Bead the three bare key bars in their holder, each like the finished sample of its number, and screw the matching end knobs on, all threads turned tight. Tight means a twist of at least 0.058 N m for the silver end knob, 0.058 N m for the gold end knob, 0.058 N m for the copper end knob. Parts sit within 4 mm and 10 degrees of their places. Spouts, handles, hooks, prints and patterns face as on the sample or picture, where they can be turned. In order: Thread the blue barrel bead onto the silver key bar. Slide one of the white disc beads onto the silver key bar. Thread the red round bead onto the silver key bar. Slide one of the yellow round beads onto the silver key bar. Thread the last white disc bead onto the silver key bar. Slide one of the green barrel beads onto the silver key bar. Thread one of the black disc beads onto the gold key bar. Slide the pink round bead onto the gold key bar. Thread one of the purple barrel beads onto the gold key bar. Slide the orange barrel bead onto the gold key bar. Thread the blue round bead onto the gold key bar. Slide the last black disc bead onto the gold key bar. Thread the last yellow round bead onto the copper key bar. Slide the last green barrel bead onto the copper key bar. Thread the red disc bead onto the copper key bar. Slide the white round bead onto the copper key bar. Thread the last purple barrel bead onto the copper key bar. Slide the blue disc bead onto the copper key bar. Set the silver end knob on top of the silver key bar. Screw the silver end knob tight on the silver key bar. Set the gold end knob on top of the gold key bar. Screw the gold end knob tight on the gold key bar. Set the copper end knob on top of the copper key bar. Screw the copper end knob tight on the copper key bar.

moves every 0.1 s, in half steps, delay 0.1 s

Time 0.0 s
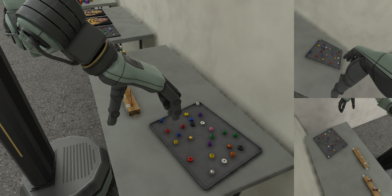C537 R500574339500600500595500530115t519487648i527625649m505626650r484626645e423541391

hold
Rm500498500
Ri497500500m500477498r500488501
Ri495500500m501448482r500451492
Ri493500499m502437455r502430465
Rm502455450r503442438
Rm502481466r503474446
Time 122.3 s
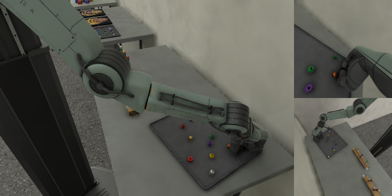C537 R585644367502600502589497546002t522539628i524569630m508552589r487549579e479558358

R500482500t501506498i501494498m500500496r500500496
R498466502t500506498i501494497m500500496r500500497
R486454510m500500496r500500497
R473446518m500500496r500500497
R459446530m500500496r500501497
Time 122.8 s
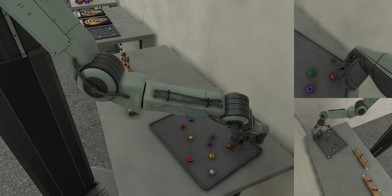C537 R584638368503600501589497546002t523540629i525569631m508552582r487549573e475561358

R446450538500502500500
R437456545t500507497m500501497r500501497
R427460552500502502500
R421464557500502502500
R416468560502502502500m500502498r499502499
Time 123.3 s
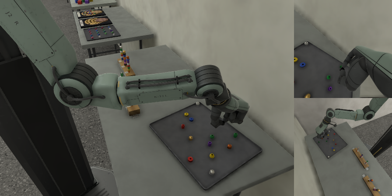C537 R567623380503600501589497545002t523540629i525569631m508553577r487550569e456570363

R414472562502504502500
R414476562
R416478560500502502500
R416480562500502502500
R414482562502502502500
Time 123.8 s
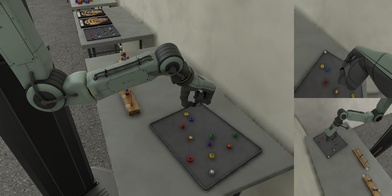C537 R544616396503600500591497542003t523540629i525569631m508554575r486552568e435575367

R414484562502502500500
R414486562500502500500
R414488562500502502500
R414488562502504502500
R414490562
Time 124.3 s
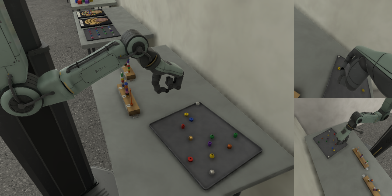C537 R520611413503600500592497539003t523540629i525569631m508554575r486552568e417576363

R414492560502502502500
R416496558502502502500
R421498557
R423500557500502502500
R425504555500502502500
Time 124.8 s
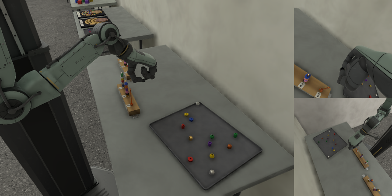C537 R497609429503600501593497537003t523540629i525569631m508554575r486552568e410575354

R429508552502502502500
R432514548502502502500
R448518539
R468522523
R484518512
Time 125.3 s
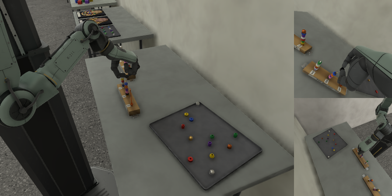C537 R479613442503600501594497535003t523540629i525569631m508554575r486552568e415575351

hold
hold
R500508500
R500516500
R500518500
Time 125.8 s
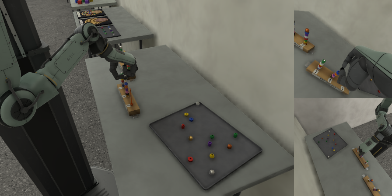C537 R478616443502600501594497535003t523540629i525569631m508554575r486552568e415575351

R500516498t500505498i500495498
R500514500t500502499i500498499
R500512500t501500500i500501500
Rt500499500
Rt500498500i500502500
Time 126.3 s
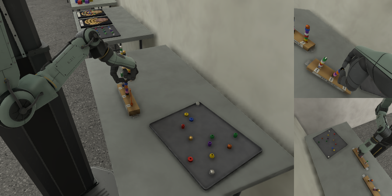C537 R478619443502600501594497535003t522540629i524569631m508554575r486552568e415575350

Rt500497500i500504500m500499503r500499503
R500500500t500495500i499507500m500499507r500499506
Rt500497500r500499506
Rm500500507r501499506
R500498500m500500507r501498505
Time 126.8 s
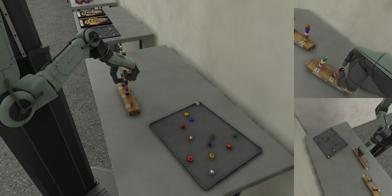C537 R478620443502600501594497535011t522535629i523577631m508553582r486551574e415575350

R500494500m500499506r500498504
R500482498r500499503
R503470496
R521468479
R544474452
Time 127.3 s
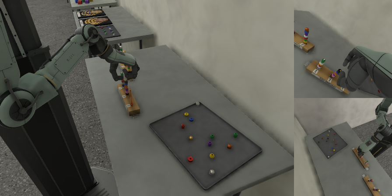C537 R479615442502600501594497535011t522535629i523577631m508552589r487549579e415575350

R558484436
R563494433
R561500432
R561502432498500500500
R561506434
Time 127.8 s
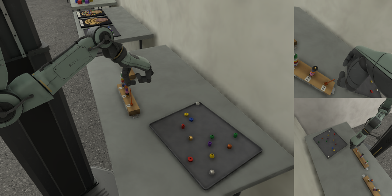C537 R493612426502600501594498535011t522535629i523577631m508552589r487549580e407574350

R563508435
R563510433
R563512431
R566514427498500500500
R570514424
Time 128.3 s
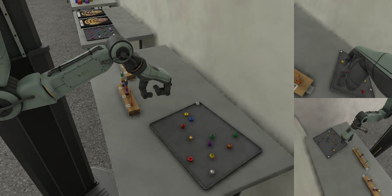C537 R512615406501600501593499536011t522535629i523577631m508552589r487549580e406575358

R573518422
R573520422498500500500
R573522420
R573524420
R573528422498500500500
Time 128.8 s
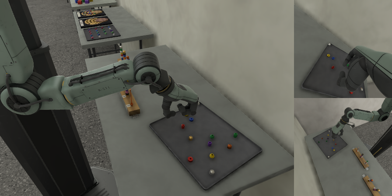C537 R532620384500600501593499536011t522535629i523577631m508552589r487549580e419576365

R570532424
R570536424
R565542429
R558546438500500500500
R544548452
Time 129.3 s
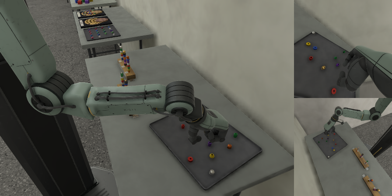C537 R551631363500600501593500537011t522535629i523577631m508552589r487549580e438575362

R527542472
R510532487
R502516498
hold
R500500502498500500500
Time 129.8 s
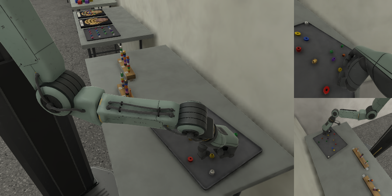C537 R556639357500600501593500537011t522535629i523577631m508552589r487549580e447573359

hold
hold
R504508503
R507518505t500502500i500498500
R505524505t500505500i500495500
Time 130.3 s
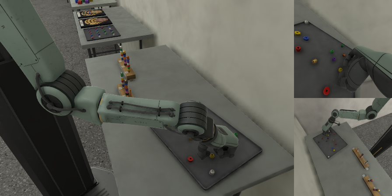C537 R557640358500600500593500537011t522535629i523577631m508552589r487549580e447573360

R504524501i501495500
R500516500i501495500
R500508500i501495500
Rt500501500i500495500
R500502500t500499500i500499500
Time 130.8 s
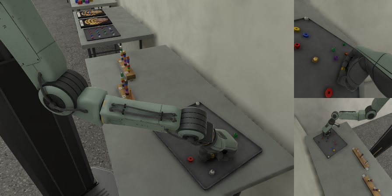C537 R558645358500600500593500537002t522540629i525570631m508552589r487549580e448573359

Rt500500499i500499499r500500499
Rt501503498i501497498m500500496r500500496
hold
Rt500504499i500496499m500500496r500500496
Rm500500496r500500497
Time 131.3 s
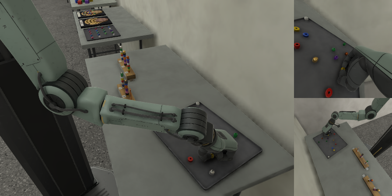C537 R558645358500600500593500537001t523540628i525568630m508552585r487549576e448573359

R500498500m500500496r500500497
R500496500m500500496r500501497
R500482500t501503499m500500497r500501497
R498462502
R486442514i501496498m500501498r500501498
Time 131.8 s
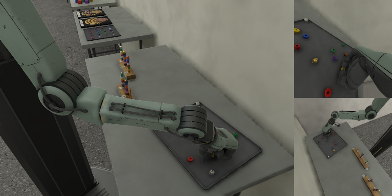C537 R558642358500600500593500537001t522540628i524568631m508552580r487550571e448573359

R469430528
R451430545
R437436557
R427448566
R425456569
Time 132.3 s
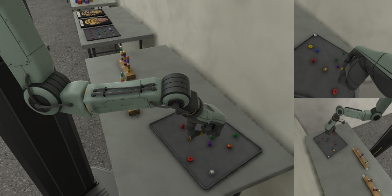C537 R546624369500600500593500536001t522540628i525568631m508553578r487551569e436575363

R422464571
R422468573
R420472573502502500500
R420476575
R420480575
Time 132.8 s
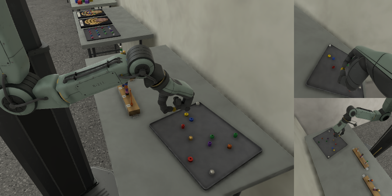C537 R524615389501600500594499535001t523540628i525568631m508553578r487551569e416576364

R420482573
R422486571
R427490568
R432494564502500502500
R436498559
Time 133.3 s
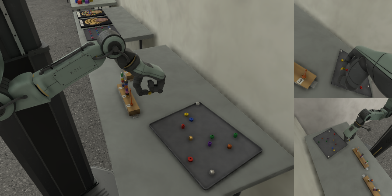C537 R503610408501600500594499535001t523540628i525568631m508553578r487551569e402574356

R437502557
R439508557
R443514554
R457520540
R474524524
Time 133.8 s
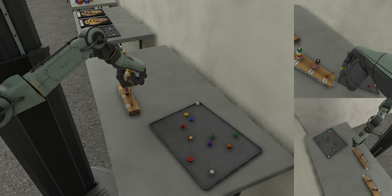C537 R487612423501600500594500535001t523540628i525568631m508553578r487551569e404573346

R488516510
hold
hold
hold
R502510500
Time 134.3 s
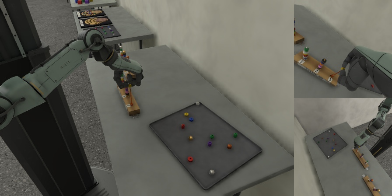C537 R484615425500600500594500535001t523540628i525568631m508553578r487551569e405573344

R502518500
R500522500
R500524500
R500532500
R500538500
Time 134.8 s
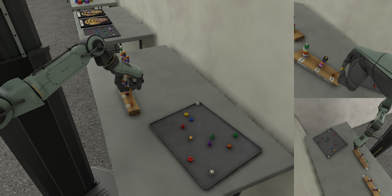C537 R485621425500600500594500535002t522540628i525568631m508553578r487551569e404573344

R500548500
R500552500
R500548500
R500540500t500502499i500497498
R500530500t500501500i500499500
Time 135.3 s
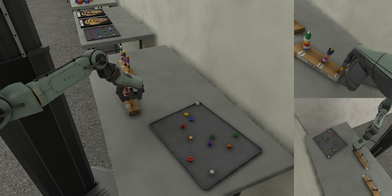C537 R485633425500600500594500535002t522540628i525568631m508553578r487551569e404572343

R500520500t500499500i500501500
R500510500
Rt500499500i500501500
Rt500499500i500501500
Rt500497500i500503500
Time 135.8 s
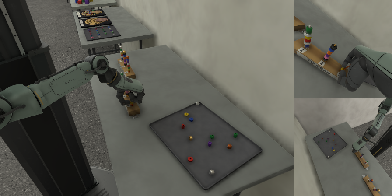C537 R485637425500600500594500535004t522538629i524569631m508553578r487551569e404573343

Rt500495500i499507500m500499503r500499503
Rt500497500i499506499m500499507r500499506
Rt500499500m500500507r500499507
R500498500t500502500m499500507r500499506
R500494500r500499504
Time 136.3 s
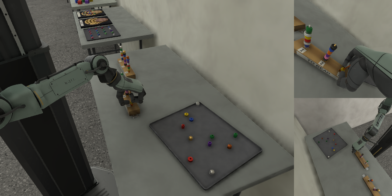C537 R485637425500600500594500535010t522535628i524576630m508553585r487549576e404573343

R500478500m500500503
R500460500m500500502r500500501
R500438500r500500501
R502420500
R517414493
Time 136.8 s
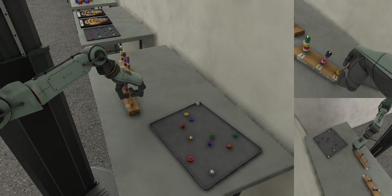C537 R485626425500600500594500535009t522536628i523576630m508552589r487548579e404572343

R537422483
R559450475498502500500
R576478467
R587496463500502500500
R595502458
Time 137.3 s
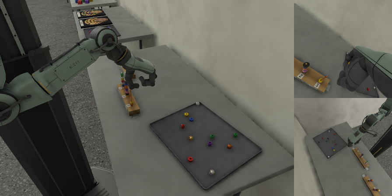C537 R499612419500600500594500534009t522536628i523576630m508552589r487548580e405574351

R600506455
R600510455498502500500
R598512454
R600514455
R598516456500502498500
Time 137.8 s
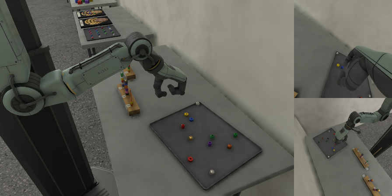C537 R526614406499600500594501533009t522536628i523576630m508552589r487548580e419576364

R598518456
R598522456498502498500
R598524456498502498500
R595526458
R595528458498502498500
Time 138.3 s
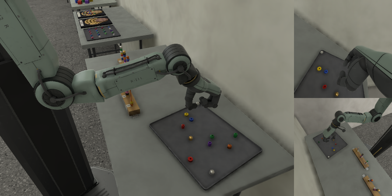C537 R553620394499600500595501532009t522537628i523576630m508552589r487548580e440575368

R593534460
R589538461500502498500
R582542464
R571546470
R554548478498502498500
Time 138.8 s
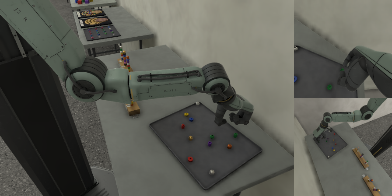C537 R578630383499600500595501531009t522537628i523576630m508552589r487548580e463567366

R532544487
R515532496
R502516502
hold
R498502502
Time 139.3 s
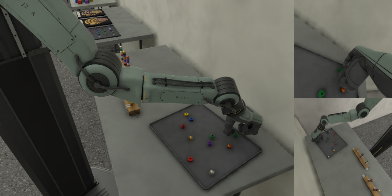C537 R584638380499600500595501531009t522537628i523576630m508552589r487548580e473562365

hold
R502504502
R506514503
R508522503t500502500i500498500
R506524503t500504500i501495500
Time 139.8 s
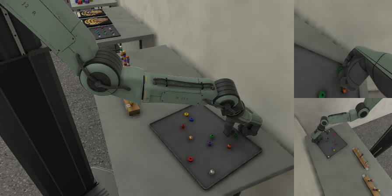C537 R585641380500600500595500531009t522537628i523576630m508552589r487548580e474562365

R502520502
R500514500i501495500
R498508500i500495500
R500504500t500501500i500495500
R500502500t500498500i499500500
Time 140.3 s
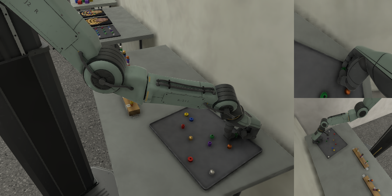C537 R585645381500600500595500531001t522540629i524569631m508552589r487548580e477560366

Rt500501499i500499499m500500498r500500498
Rm500500497r500500497
Rt500503499i500498499m500500496r500500496
Rt500502500m500500496r500500497
R498494500m500500497r500501497
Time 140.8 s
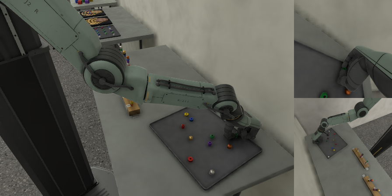C537 R586645381500600500595500531001t522540628i524569630m508552586r487548576e477560366

R498478500m500500497
R493460503i500498499r500501498
R480446509t500502499
R467440515i500497499
R450444521t501503499m500500499r500500499
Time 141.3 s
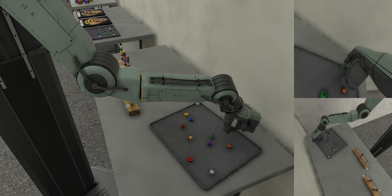C537 R583635382500600500595500530001t522541628i525568630m508552582r487550573e472563366

R437448529m500501498r500500498
R424454535t501504499i501497499m500501497r500501498
R415458538500498502500r500501498
R407462540i501496499m500500498r500501498
R405466542502498502500
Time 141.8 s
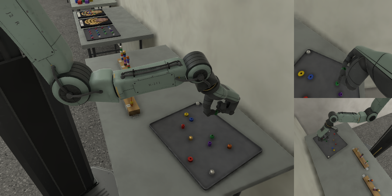C537 R563622390501600499595500531000t523541628i525568631m508553579r487551570e452572368

R402472544502498502500
R402476544
R402478544500498502500
R402480546
R400484545502498502500
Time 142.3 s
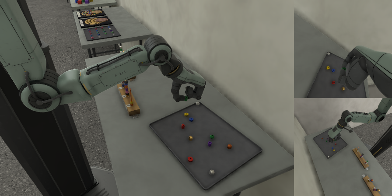C537 R539615401501600500595499532000t523541629i525568631m508553578r487551569e430576367

R400486545
R400488545500498502500
R398492545
R400496545502498502500
R402500544
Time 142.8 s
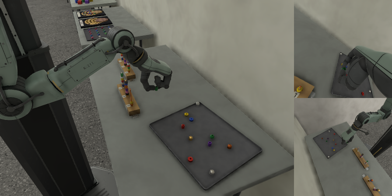C537 R509610414501600499594499533000t523541629i525568631m508553578r487551569e411576359

R407504540502498502500
R415510538
R430518532
R454524521500498502500
R476522513
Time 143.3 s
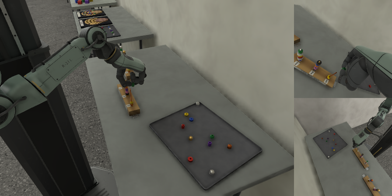C537 R486613424501600500594499534000t523541629i525568631m508553578r487551569e405573346

R491512505
hold
hold
hold
R499502504
R497504506
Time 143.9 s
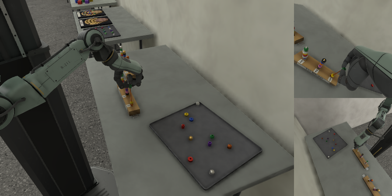C537 R484615425500600500594500534000t523541629i525568631m508553578r487551569e405573344

R497508504
R500510502
R500506500
hold
hold
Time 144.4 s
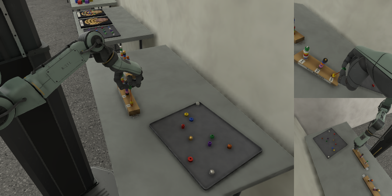C537 R484617426500600500594500534000t523541629i525568631m508553578r487551569e405573344

R500508500
R500518500
R500528500
R500534500
R500540500
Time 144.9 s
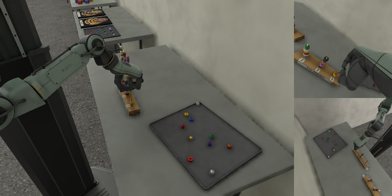C537 R484621426500600500594500534000t523541629i525568631m508553578r487551569e405573344

R500544500
R500540500
R500534500t500503499i500497498
R500524500t500501500i500499500
R500516500t500499500i500501500
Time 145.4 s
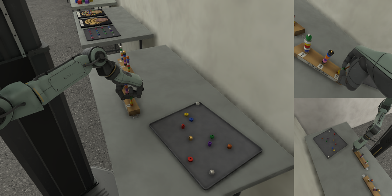C537 R484631426500600500594500534000t522541629i525568631m508553578r487551569e405573343

R500508500
Rt500499500i500501500
Rt500499500i500501500
Rt500497500i500503500
Rt500493500i499508499m500499503r500499503
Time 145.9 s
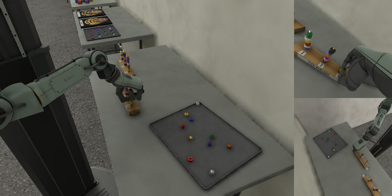C537 R484634426500600500594500534003t522539629i525569631m508553578r487551569e405573343

Ri499509499m500499507r500499506
Rt500497500m500500507r500498507
Rm500500507r500499506
Rt500501500r500499504
R500496500m500500503
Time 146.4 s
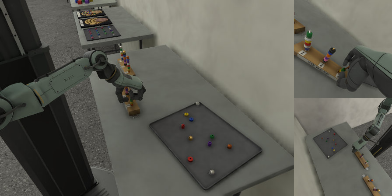C537 R484634426500600500594500534013t522534629i524579630m508552586r487549577e405573343

R500484500
R500468500r500500501
R500448500
R500426500
R510422485500504500500
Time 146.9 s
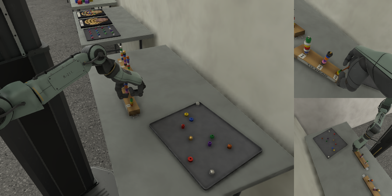C537 R484627426500600500594500534012t522534629i524579630m508552589r487549579e405573343

R530434460500510500500
R548458439500516500500
R558482424500520500500
R561500416498522500500
R564510415498522498500
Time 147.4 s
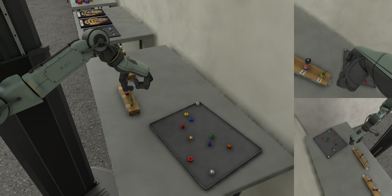C537 R493612413500600501597500524012t522534629i524579630m508552589r487549580e401573347

R566514413498524498500
R566518411498524498500
R566522413498524498500
R566526413498524498500
R564528415496522497500
